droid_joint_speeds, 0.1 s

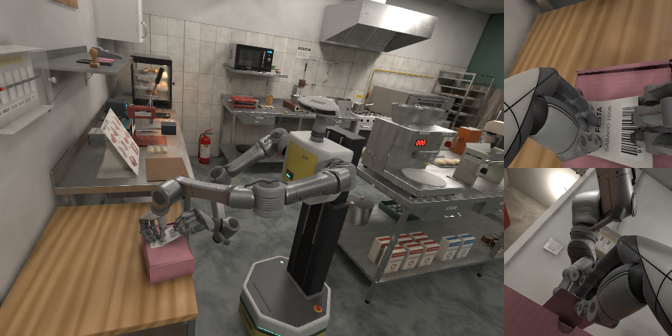R joints 54 19 -87 80 -56 -89 114, 697 40 111, 96 -2 -27, 27 -2 96, 5, tips 16 37 135, 25 57 136, 7 59 135, -11 55 130. L joints 86 30 -82 65 95 -58 -4, 773 45 90, -14 19 -97, -56 79 24, 11, tips 16 -36 134, 24 -62 134, 6 -64 134, -11 -66 132. Torso joints 647. Base. Camera 903 898 785, -46 -79 -40, -88 45 13

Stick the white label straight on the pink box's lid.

[0.06, 0.14, 0.12, 0.54, 0.71, 0.10, -0.45, 0.79, -0.009, -0.035, -0.003, 0.000, 0.028, -0.001, 0.000, 0.017, -0.003, 0.000, 0.030, -0.001, 0.01, 0.01, 0.00, 0.03, 0.00, 0.00, 0.02, 0.76, 0.000, 0.000, 0.000, -0.001, -0.011, 0.001, 0.000, 0.000, 0.000, 0.000, 0.000, 0.000, -0.004, 0.000, 0.000, 0.00]
